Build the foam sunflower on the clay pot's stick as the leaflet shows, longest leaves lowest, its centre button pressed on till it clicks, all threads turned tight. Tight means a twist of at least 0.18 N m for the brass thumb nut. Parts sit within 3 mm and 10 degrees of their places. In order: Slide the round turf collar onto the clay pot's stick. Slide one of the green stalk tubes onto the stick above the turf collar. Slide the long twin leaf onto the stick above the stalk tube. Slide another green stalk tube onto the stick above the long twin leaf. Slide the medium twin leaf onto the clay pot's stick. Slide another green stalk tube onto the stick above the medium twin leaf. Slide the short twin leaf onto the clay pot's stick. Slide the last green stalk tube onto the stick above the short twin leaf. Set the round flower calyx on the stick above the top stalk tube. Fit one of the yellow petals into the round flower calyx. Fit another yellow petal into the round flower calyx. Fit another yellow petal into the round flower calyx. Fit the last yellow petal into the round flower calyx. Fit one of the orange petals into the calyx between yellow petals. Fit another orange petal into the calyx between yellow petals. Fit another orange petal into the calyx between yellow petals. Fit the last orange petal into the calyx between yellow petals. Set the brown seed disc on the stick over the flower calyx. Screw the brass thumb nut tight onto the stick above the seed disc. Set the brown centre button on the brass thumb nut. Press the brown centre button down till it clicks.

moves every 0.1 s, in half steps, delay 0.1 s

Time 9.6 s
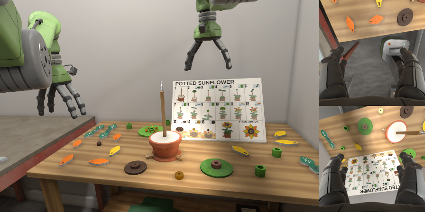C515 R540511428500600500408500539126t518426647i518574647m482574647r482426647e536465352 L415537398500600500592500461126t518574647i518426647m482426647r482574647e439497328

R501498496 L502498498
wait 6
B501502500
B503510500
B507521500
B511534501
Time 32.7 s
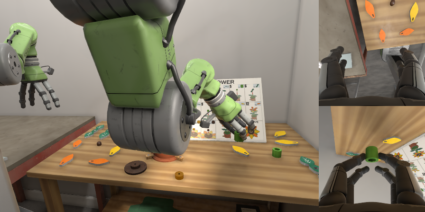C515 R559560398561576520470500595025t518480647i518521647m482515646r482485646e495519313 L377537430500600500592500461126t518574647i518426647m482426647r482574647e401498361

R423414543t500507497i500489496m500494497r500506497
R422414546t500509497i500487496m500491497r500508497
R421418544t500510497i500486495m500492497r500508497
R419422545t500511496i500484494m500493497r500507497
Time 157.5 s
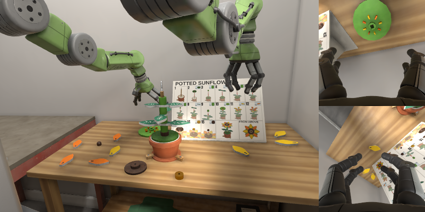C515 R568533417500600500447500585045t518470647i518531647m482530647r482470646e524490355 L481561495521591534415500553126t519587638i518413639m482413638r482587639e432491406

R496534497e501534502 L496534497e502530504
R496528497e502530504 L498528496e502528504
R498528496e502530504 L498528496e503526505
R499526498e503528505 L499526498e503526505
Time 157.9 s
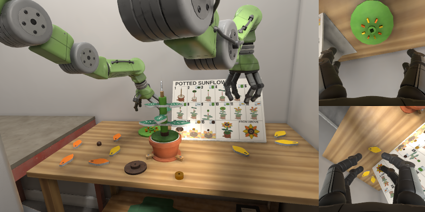C515 R568541417499600500447499585045t518470647i518531647m482530647r482470646e524497355 L481569495521591534415500553126t519587638i518413639m482413638r482587639e432497406

R499528498e503530505 L499528498e503528505
R497530499e502532504 L499530498e503530505
R499530498e502532504 L496532497e502530504
R499528498e502530504 L497528499e503528505
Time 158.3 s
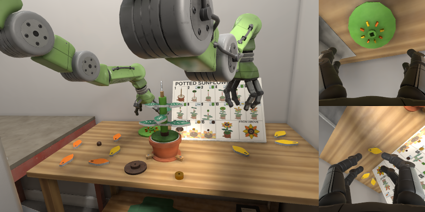C515 R568547417500600500447499585045t518470647i518531647m482530647r482470646e524503355 L481576495521591534415500553126t519587638i518413639m482413638r482587639e432504406

R499530498e502530504 L497528499e503528505
R496530497e502532504 L499528498e503530505
R496520497e502528504 L498520496e502532504
hold
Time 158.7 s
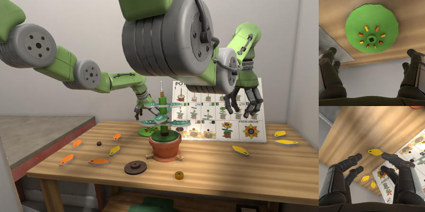C515 R568554417500600500447499585045t518470647i518531647m482530647r482470646e524510355 L481582495521591534415500553126t519587638i518413639m482413638r482587639e432511406

Re503502505 Le503504505
hold
hold
hold
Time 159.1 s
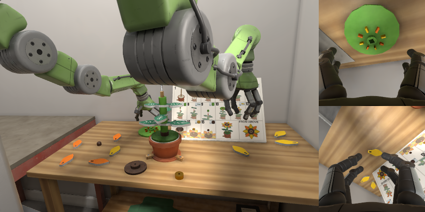C515 R568555417500600500447499585045t518470647i518531647m482530647r482470646e524512355 L481583495521591534415500553126t519587638i518413639m482413638r482587639e432514406

L499514498
L499528498500502500500
L498538496
L498540496
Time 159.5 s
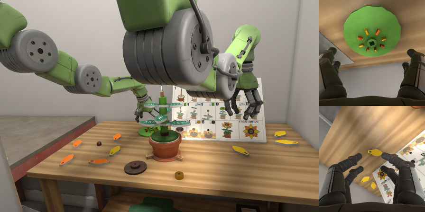C515 R568555417500600500447499585045t518470647i518531647m482530647r482470646e524512355 L481586495522592534416500554126t519587638i518413639m482413638r482587639e432513407

L498536496
L498530496
L498516496
hold
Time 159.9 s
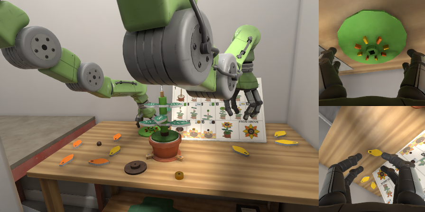C515 R568555417500600500447499585045t518470647i518531647m482530647r482470646e524512355 L481594495522592534416500554126t519587638i518413639m482413638r482587639e433512409

hold
L498498496
Lt500499501i500503502m500502502r500497502
Lt500494505i500508505m500508505r500492505
Lt500490507i500512507m500512507r500488507
Lt500489507i500511506m500512507r500489506
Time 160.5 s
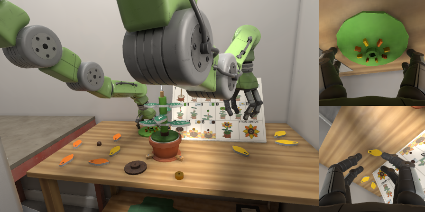C515 R568555417500600500447499585045t518470647i518531647m482530647r482470646e524512355 L482595495522592534416500554126t519585640i518416640m482415640r482584640e434512409

Lt500490504i500510504m500510504r500490504
Lt500501499i500503501m500501500r500499500
Lt500498500i500509503m500504501r500496501
Lt500494501i500514505m500507502r500492502
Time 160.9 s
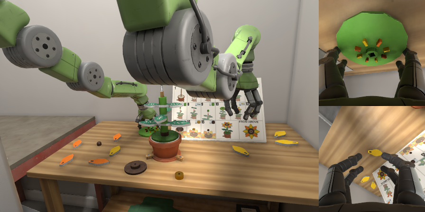C515 R568555417500600500447499585045t518470647i518531647m482530647r482470646e524512355 L481595495522592534416500554126t519579644i518421644m482427646r482572646e434512409

L497494499t500492503
L497478499t500485506i500519507m500513505r500487505
L498456496t500483507i500521506m500512503r500488503
L498434487
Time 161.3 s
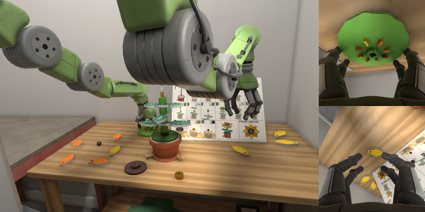C515 R568555417500600500447499585045t518470647i518531647m482530647r482470646e524512355 L481593495522592534416500554126t519579643i518423645m482435649r482564649e433512408

L499420479i500521506m500506501
L501412464499502498500
R499498498 L503408454
L503404445500502500500
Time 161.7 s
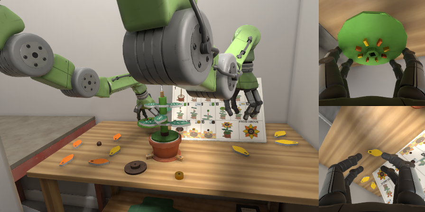C515 R568555417500600500447499585045t518470647i518531647m482530647r482470646e525512355 L482578491522591534416500554126t519577645i518423645m482442650r482556650e431516402

L504400443
L502406444498502501500
L502412448
L503414450498502501500
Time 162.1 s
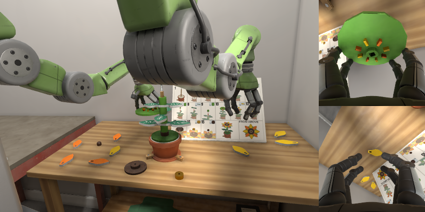C515 R568555417500600500447499585045t518470647i518531647m482530647r482470646e525512355 L482559480523591535417500555126t519577645i518423645m482442651r482555651e429518393

L504410447498502501500
L502404444498502501500
L503400441498504501500t500486505
L503400441
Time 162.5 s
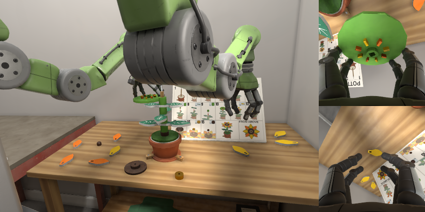C515 R568555417500600500447500585045t518470647i518531647m482530647r482470646e525512355 L483541469523591534417500556126t519577645i518423645m482442651r482555651e429515389

L502402444
L502408448496502502500
L502420453
L501454464
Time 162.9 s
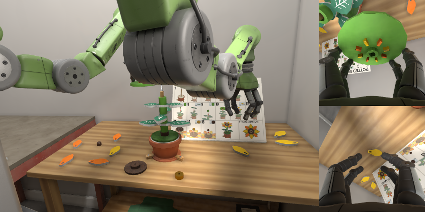C515 R568555417500600500447499585045t518470647i518531647m482530647r482470646e525512355 L484521458523591534418500558126t519578645i518424645m482442651r482555651e430507386

L500486476t500487505i500520506
hold
hold
hold
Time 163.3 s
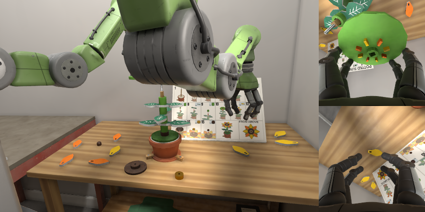C515 R568555417500600500447499585045t518470647i518531647m482530647r482470646e525512355 L484515453523592533418500558126t519578645i518424645m482443651r482555651e430504384

hold
L509498482
L523498465
L532498451502500499500t500487504i500518505
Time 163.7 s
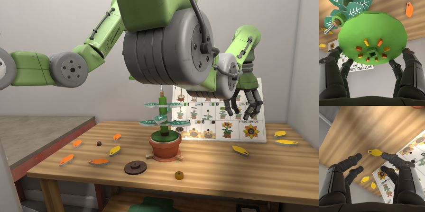C515 R568555417500600500447499585045t518470647i518531647m482530647r482470646e525512355 L485515452523592533418500558126t519578645i518424645m482443651r482555651e431504384

L536498445
L538498444503500501500
L538498444
L535498448
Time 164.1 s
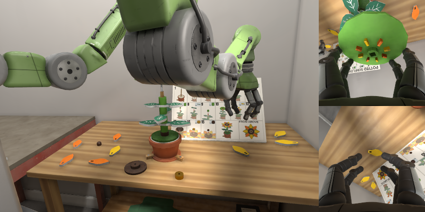C515 R568555416500600500447499585045t518470647i518531647m482530647r482470646e525512355 L492515442523591534418499558126t519579645i518424645m482443651r482555651e433505379

L531500452
L520500468i500516505
L509506482
L500516496
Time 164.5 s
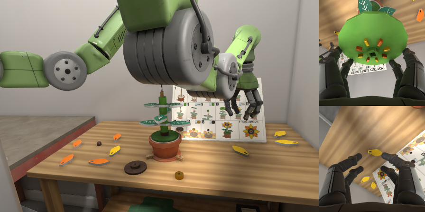C515 R568555417500600500447499585045t518470647i518531647m482530647r482470646e525512355 L499515433522591534418498558126t519579645i518424645m482443651r482555651e435504375

L497526499
L497540499502500499500t500489504i500514505m500499500r500504500
L497548499t500490503i500512504m500496499r500506499
L496542497i500511504m500495499r500507499
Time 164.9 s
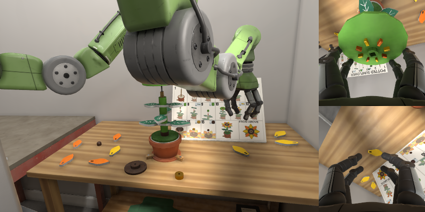C515 R568555417500600500447499585045t518470647i518531647m482530647r482470646e525512355 L499520432523591535418498558126t519579645i518424645m482443651r482556651e434508374

L496528497t500487504i500518505m500501500r500499500
L497518499t500485505i500520506m500505501r500495501
L499514498r500494501
L497506499
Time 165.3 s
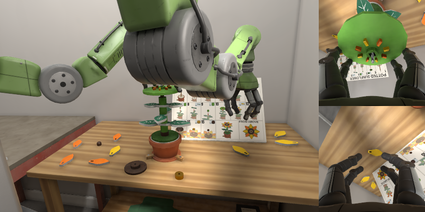C515 R568555417500600500447499585045t518470647i518531647m482530647r482470646e525512355 L499528432523591535418498558126t519578644i518423645m482442651r482558650e432512372

Lm500504501
Lt500486505i500519506
hold
L499500498
L499508498
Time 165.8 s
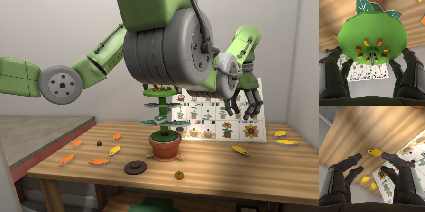C515 R568555417500600500447499585045t518470647i518531647m482530647r482470646e525512355 L499529432523591535418498558126t519578645i518424645m482442651r482555651e432512372

L496518497
L496520497
L497516499
L499510498
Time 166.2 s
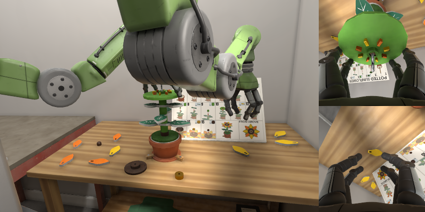C515 R568555417500600500447499585045t518470647i518531647m482530647r482470646e525512355 L500532432523591535418498558126t519578645i518424645m482443651r482555651e431514371

hold
L496500497
hold
R497500499500498500500t500497500i500502500m500503500r500497500 Lt500490504i500512504m500502500r500501500
R498506501500490500500t500495500i500504500m500505500r500495500 Lt500497501i500504501m500501500r500501500
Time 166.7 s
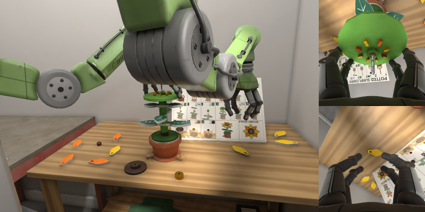C515 R568555417500600500447499585045t518470647i518531647m482530647r482470646e525512355 L500533432523591535418498558126t519578645i518424645m482443651r482555651e430514371

R498514505500478500500i500504500 Lt500501500i500499500m500499500
R499524512500464500500 Lt500501500i500499499m500498500r500501500
R501532515499454498500 Lt500501500i500499499r500502500
R501536517501448497500 Lt500501500i500498499m500497501r500503501
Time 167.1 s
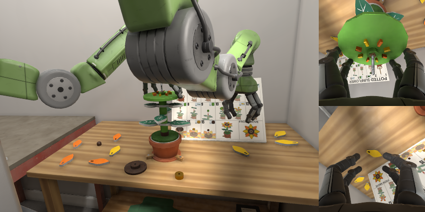C515 R568559418499600500432500573053t518465647i518534647m482535647r482465646e525512356 L499533432523591535418498558126t519581644i518422644m482441651r482556651e430514371

R500540518502444499500 Lt500504497i500494496m500490497r500510498
R500540518500442500500 Lt500509494i500487491m500477490r500521492
R500542518500440500500 L496496497t500505496i500490493m500477489r500522491
R502542519502440499500 L494480492t500501499i500495497m500484492r500517492
